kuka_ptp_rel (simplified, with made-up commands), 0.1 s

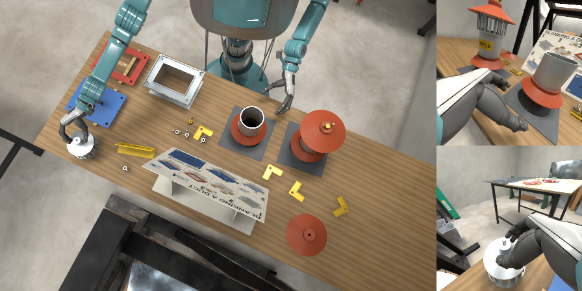R joints 38 27 -4 47 -4 -35 93, 638 -533 104, 66 14 -74, 21 -98 0, 44, tips 15 17 124, 21 76 125, 4 76 125. L joints -30 16 -13 119 -23 -25 101, 349 174 77, 54 -62 -57, -74 -67 4, 86, tips 15 4 124, 21 -97 126, 4 -97 126. Torso joints 404. Base. Camera 899 43 1251, -27 -4 -96, -16 99 1

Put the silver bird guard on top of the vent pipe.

R: PTP_REL {A1 0.19, A2 -0.24, A3 0.14, A4 -0.37, A5 -0.74, A6 0.03, A7 0.56}
R: GRIP(27.1)
R: SET_thumb({thumb_x 0.0, thumb_y 4.7, thumb_z 0.0})
R: SET_index({index_x 0.0, index_y -4.7, index_z 0.0})
R: SET_middle({middle_x 0.0, middle_y -4.7, middle_z 0.0})
L: GRIP(86.0)
